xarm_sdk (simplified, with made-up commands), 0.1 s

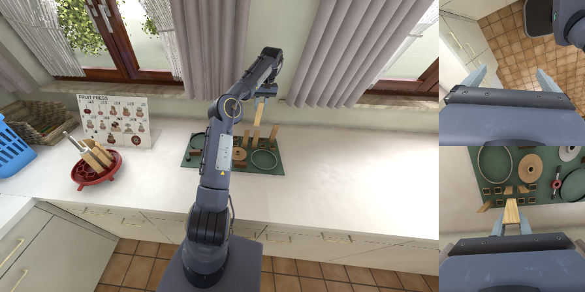R -23 -752 268, 0 0 -100, 98 19 0, 27. L 450 162 384, -1 0 -100, -97 26 1, 110. Base. Head -74 46. Camera -7 -79 663, 19 -67 -72, -96 -28 0
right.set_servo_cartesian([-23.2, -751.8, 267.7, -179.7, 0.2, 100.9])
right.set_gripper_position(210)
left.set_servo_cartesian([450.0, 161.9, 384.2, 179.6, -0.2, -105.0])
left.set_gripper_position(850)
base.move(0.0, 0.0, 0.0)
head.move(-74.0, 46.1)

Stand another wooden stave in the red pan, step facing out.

right.set_servo_cartesian([-17.0, -738.1, 289.8, -179.8, -0.1, 100.9])
right.set_gripper_position(1)
left.set_servo_cartesian([450.2, 161.3, 384.1, 179.6, -0.2, -105.0])
head.move(-73.9, 46.1)
